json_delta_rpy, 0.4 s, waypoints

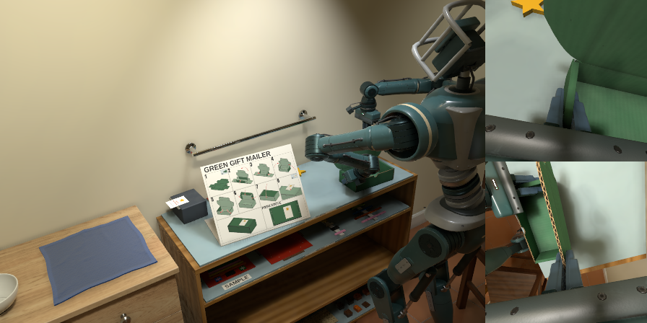R 478 -57 962, -1 0 -100, 100 -7 -1, 3. L 446 78 792, 71 -5 -70, -7 -100 0, 9. Base. Camera -778 1233 1765, 79 -42 -46, -50 -86 -7

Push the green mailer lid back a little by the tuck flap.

{"right": {"position": {"x": 20.2, "y": -1.0, "z": -5.1}, "rotation": {"roll": -0.2, "pitch": -5.8, "yaw": -0.1}, "grip": 0.00}, "left": {"position": {"x": 0.4, "y": 0.0, "z": -6.5}, "rotation": {"roll": 0.1, "pitch": -1.4, "yaw": 0.5}, "grip": 0.00}, "base": {"forward": -0.1, "left": -0.2, "turn_left": 0.0}}
